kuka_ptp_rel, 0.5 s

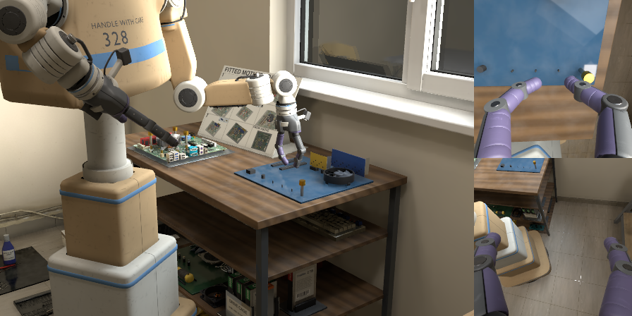R joints 24 90 -24 117 -52 34 153, 324 -312 369, 19 74 -65, 93 -35 -12, 126, tips 0 -74 146, 0 74 147. L joints 6 5 16 96 14 -97 123, 353 412 94, 9 5 -99, 89 -46 6, 28, tips 0 22 146, 0 -22 147. Torso joints 627. Base. Camera 921 -1224 651, -39 87 -30, 91 41 -1

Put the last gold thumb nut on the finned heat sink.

R: PTP_REL {A1 -0.19, A2 0.43, A3 -0.15, A4 0.28, A5 0.64, A6 0.07, A7 0.21}
L: PTP_REL {A1 10.87, A2 0.08, A3 -5.74, A4 -16.65, A5 1.76, A6 1.11, A7 5.81}
